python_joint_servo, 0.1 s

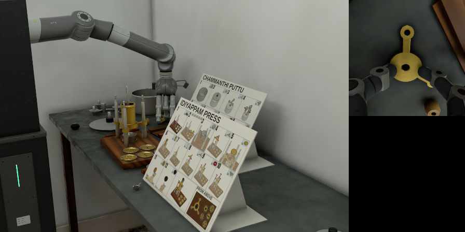R joints 64 85 -50 49 36 76 85, 151 -724 812, 0 0 -100, -86 50 0, 34, tips 0 -29 176, 30 106 171, 0 29 178, -30 110 168. Torso joints 844. Base. Camera -1775 181 1437, 86 -42 -29, -45 -89 -3
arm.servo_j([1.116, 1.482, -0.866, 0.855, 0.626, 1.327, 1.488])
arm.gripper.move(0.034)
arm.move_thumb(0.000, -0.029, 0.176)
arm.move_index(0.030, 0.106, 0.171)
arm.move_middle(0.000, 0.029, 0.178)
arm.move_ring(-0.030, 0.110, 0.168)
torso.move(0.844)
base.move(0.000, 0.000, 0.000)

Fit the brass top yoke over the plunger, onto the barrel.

arm.servo_j([1.114, 1.474, -0.865, 0.864, 0.625, 1.328, 1.484])
arm.gripper.move(0.020)
arm.move_thumb(0.000, -0.009, 0.168)
arm.move_index(0.030, 0.101, 0.174)
arm.move_middle(0.000, -0.002, 0.166)
arm.move_ring(-0.030, 0.102, 0.173)
